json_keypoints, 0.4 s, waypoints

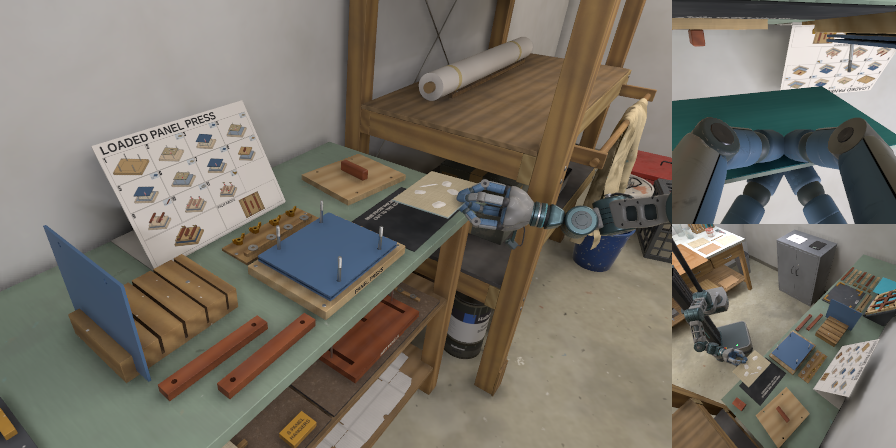R 240 -788 105, 76 -65 0, 46 53 71, 4, tips 0 -11 156, 11 0 156, 0 12 157, -12 0 156. Base. Camera 881 43 666, -29 -79 -54, -94 33 2
{"arm": {"points": [149.4, -709.8, 105.5, 234.7, -794.6, 96.9, 245.8, -781.7, 114.0], "thumb": [0.0, -11.4, 155.9], "index": [11.4, 0.0, 156.2], "middle": [0.0, 11.7, 156.6], "ring": [-11.7, 0.0, 156.2]}, "base": [0.0, 0.0, 0.000]}

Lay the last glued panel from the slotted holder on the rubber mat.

{"arm": {"points": [144.5, -708.1, 53.7, 230.1, -792.5, 46.6, 239.4, -781.9, 60.8], "thumb": [0.0, 7.6, 144.9], "index": [-20.6, 0.0, 132.1], "middle": [-1.0, -22.4, 129.6], "ring": [20.8, 0.0, 132.0]}}
